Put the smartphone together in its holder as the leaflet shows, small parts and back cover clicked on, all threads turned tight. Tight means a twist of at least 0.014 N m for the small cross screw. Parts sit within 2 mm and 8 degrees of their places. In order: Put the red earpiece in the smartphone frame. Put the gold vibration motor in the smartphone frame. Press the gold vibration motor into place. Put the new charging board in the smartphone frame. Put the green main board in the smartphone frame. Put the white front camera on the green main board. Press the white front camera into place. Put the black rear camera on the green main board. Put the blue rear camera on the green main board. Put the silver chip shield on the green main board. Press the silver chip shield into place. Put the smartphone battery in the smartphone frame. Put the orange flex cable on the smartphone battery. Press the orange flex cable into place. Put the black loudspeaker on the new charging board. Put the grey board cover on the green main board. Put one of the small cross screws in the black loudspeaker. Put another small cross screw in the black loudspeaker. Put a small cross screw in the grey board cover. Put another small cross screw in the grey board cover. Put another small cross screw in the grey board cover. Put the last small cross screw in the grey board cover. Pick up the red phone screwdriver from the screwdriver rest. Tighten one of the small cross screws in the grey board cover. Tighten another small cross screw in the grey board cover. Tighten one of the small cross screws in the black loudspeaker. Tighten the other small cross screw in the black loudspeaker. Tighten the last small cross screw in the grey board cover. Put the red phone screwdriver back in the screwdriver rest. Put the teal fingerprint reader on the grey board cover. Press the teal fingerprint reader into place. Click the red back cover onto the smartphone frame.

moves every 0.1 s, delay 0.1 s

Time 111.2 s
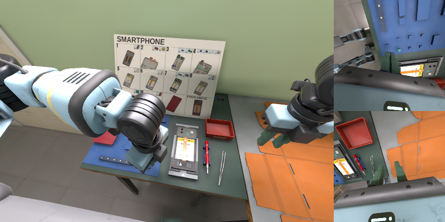C549 R570586292500600500599500483030e629522244 L489603285500600499552501585003e415543305 E509549

L533501499
L523503500
L512507500
L505509500
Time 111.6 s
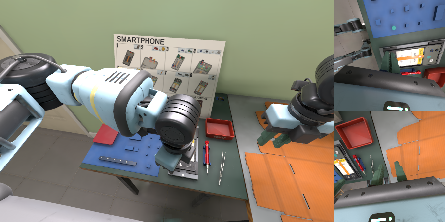C549 R570586292500600500599500483030e629522244 L504604285500600499552501585003e431544307 E509549

hold
hold
L500500500
hold
hold
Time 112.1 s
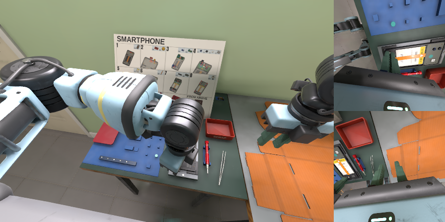C549 R570586292500600500599500483030e629522244 L506606285500600499552500585003e432545307 E509549

L500502500
L500504500
L500504500
hold
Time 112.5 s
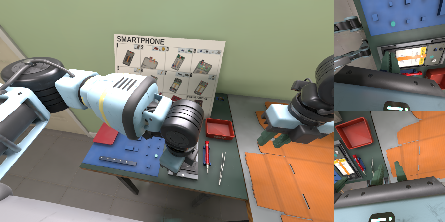C549 R570586292500600500599500483030e629522244 L506607285500600499552500585003e432546307 E509549

hold
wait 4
L500501500500500500510
L500501500500500500507
hold
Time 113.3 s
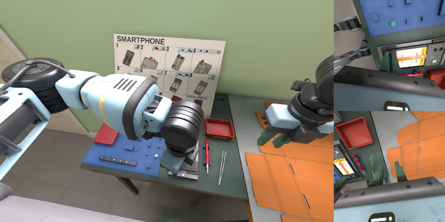C549 R570586292500600500599500483030e629522244 L506607285500600499552500585012e432546307 E509549

hold
L499498500
L498494500
L495491501
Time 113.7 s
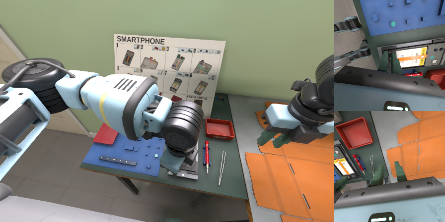C549 R570586292500600500599500483030e629522244 L505607285500600499552501585010e432546307 E509549

L489492501
L478495501e479493498
L467498501
L458500502
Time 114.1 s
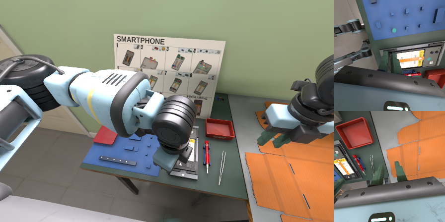C549 R570586292500600500599500483030e629522244 L500604285500600500552500585010e426544306 E509549

L453501502
L452500502
L454500502
L460501501e459497482
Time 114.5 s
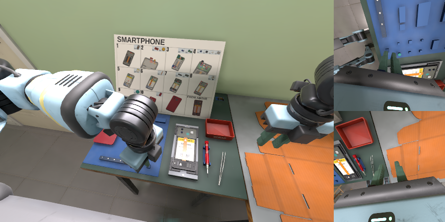C549 R570587292500600500599500483030e629522244 L481604286501600500552500585010e406544302 E509549

L470502501
L481505501
L490508501
L495509500
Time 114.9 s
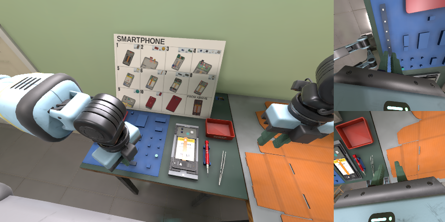C549 R570586292500600500599500483030e629522244 L467605286501600500552500585010e391543295 E509549

hold
hold
hold
hold
hold
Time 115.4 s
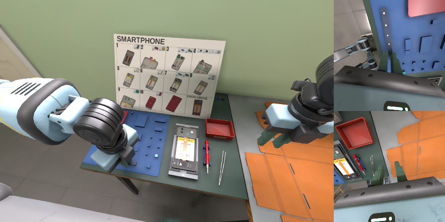C549 R570586292500600500599500483030e629522244 L466607286500600500552500585010e390545294 E509549

L501503501
L501506501
L500506500
L500504500
hold
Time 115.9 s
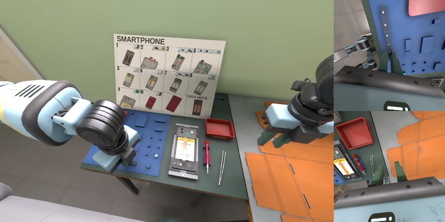C549 R570586292500600500599500483030e629522244 L466609286500600499552500585010e390546294 E509549

L500501500
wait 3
L500500500500500500497
hold
hold
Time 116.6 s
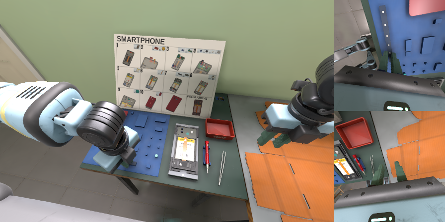C549 R570586292500600500599500483030e629522244 L466610286500600500552500585004e390546294 E509549

L500500500500500500497
hold
hold
L500497500
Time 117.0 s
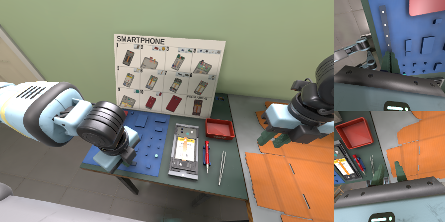C549 R570586292500600500599500483030e629522244 L466610286500600500552500585002e390546294 E509549

L500493500
L501489500500500500507
L504486500
L517488499
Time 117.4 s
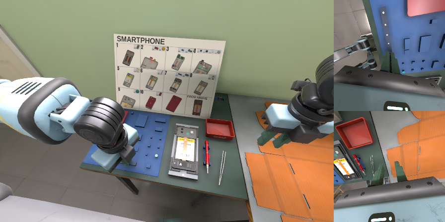C549 R570586292500600500599500483030e629522244 L467605286500600500552500585003e391544295 E509549

L531491498e534493518
L542495497500500500507e545496521
L547498496e551499519
L549500496e555501515
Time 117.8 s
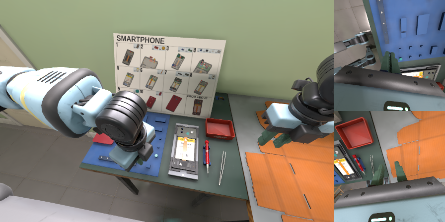C549 R570585292500600500599500483030e629522244 L481602285500600499552501585003e403542301 E509549

L549501496e554501511
L550501496
L549500496
L546499496500500500500
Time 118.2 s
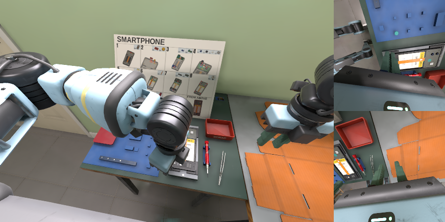C549 R570586292500600500599500483030e629522244 L505603284500600499552501585003e432543307 E509549

L541500496
L531502497
L521504498
L512507499e510501499
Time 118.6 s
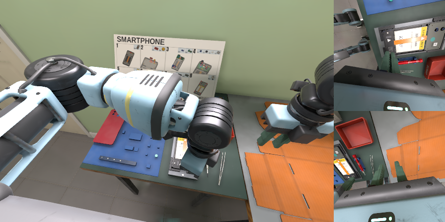C549 R570586292500600500599500483030e629522244 L519604282499600499552501585003e446545306 E509549

L505508500
L501505500
L500502500
hold
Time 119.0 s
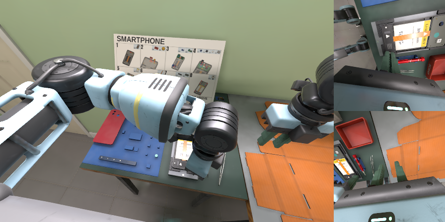C549 R570586292500600500599500483030e629522244 L520606282500600499552501585003e448545305 E509549

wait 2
L500502500
L500503500
L500503500
L500502500
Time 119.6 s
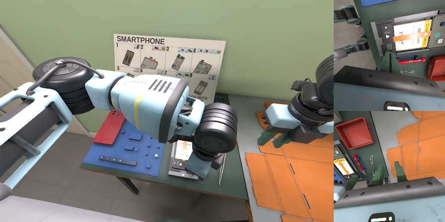C549 R570586292500600500599500483030e629522244 L520607282500600499552501585003e448545305 E509549

hold
hold
hold
hold
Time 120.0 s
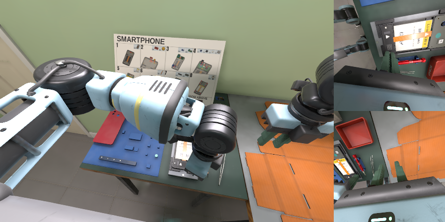C549 R570586292500600500599500483030e629522244 L520607282500600499552501585003e448546305 E509549

hold
L500500500500500500510
L500500500500500500507
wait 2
L499498500
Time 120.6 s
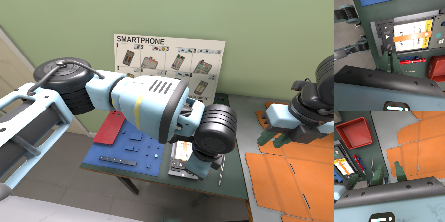C549 R570586292500600500599500483030e629522244 L521607282500600499552501585009e448546305 E509549

L498494500
L493491501
L484492502
L471496503
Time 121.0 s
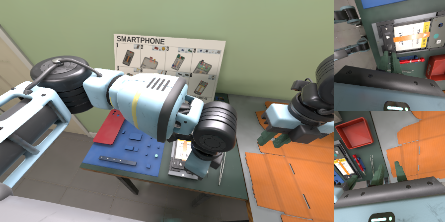C549 R570586292500600500599500483030e629522244 L519605282500600499552501585009e446544306 E509549

L458499504
L450500504e450497500
L447500504e447497496
L446500505e443497492
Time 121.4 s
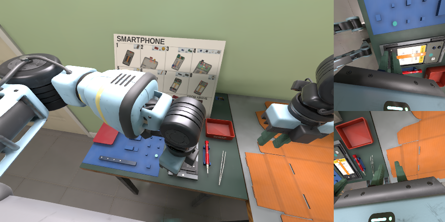C549 R570586292500600500599500483030e629522244 L500604284500600499552500585009e423543306 E509549

L445500505e443499487
L446500505e442497483
L447500504
L452500504
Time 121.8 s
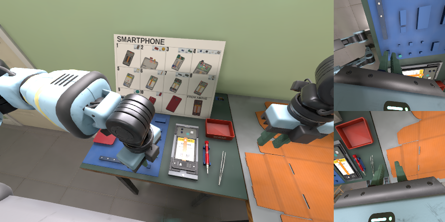C549 R570586292500600500599500483030e629522244 L476604286500600499552500585009e398542298 E509549

L462501503
L475505502
L487510502
L494510501
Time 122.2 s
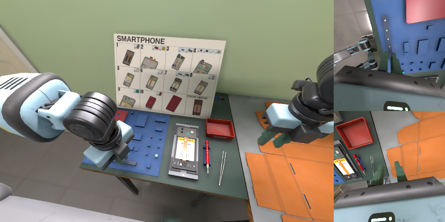C549 R570586292500600500599500483030e629522244 L462605287500600499552500585009e386543292 E509549

hold
hold
hold
hold
hold
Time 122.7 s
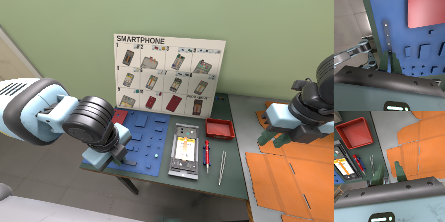C549 R570586292500600500599500483030e629522244 L461607287500600499552501585009e385544291 E509549

L500503501
L500506501
L500506500
L500505500
hold
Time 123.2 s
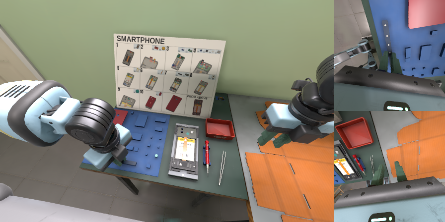C549 R570586292500600500599500483030e629522244 L461609287500600499552501585009e385545291 E509549

hold
hold
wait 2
L500500500500500500497
hold
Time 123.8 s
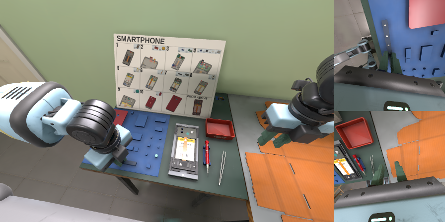C549 R570586292500600500599500483030e629522244 L461610287500600499552501585009e385546291 E509549

hold
L500500500500500500497
hold
hold
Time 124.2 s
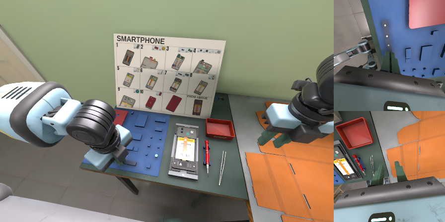C549 R570586292500600500599500483030e629522244 L461610287500600499552501585002e385546291 E509549

L500500500500500500507
hold
hold
L500500500500500500507
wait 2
L500497500
L500493500
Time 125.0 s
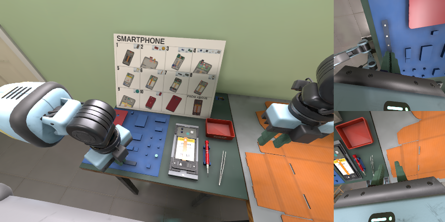C549 R570586292500600500599500483030e629522244 L461610287500600499552501585003e385546291 E509549

L501487501
L505483503
L519487508e521489513
L534493515
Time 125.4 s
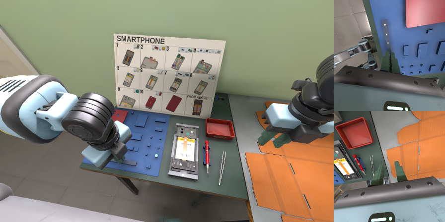C549 R570586292500600500599500483030e629522244 L462604288500600500552500585003e385543291 E509549

L544498519
L548500520
L548500520
L548500521
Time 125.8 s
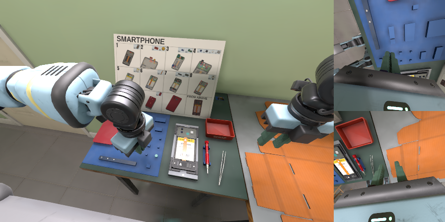C549 R570586292500600500599500483030e629522244 L482603297499600499552501585003e408542303 E509549

L548500521e546498511
L548500521
L548500521
L547500521
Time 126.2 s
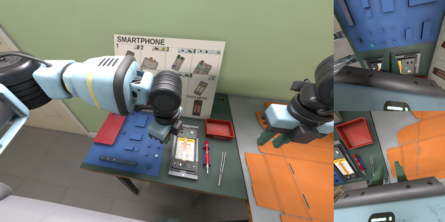C549 R570586292500600500599500483030e629522244 L500604305499600499552502585003e424543306 E509549

L546500521
L543501519
L533502514e533500496
L522504510e524500497
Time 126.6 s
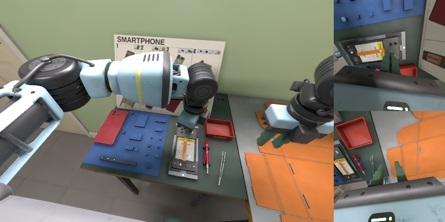C549 R570587292500600500599500483030e629522244 L520604313499600498552502585003e444544306 E509549

L512507507
L505509503
hold
L500502500
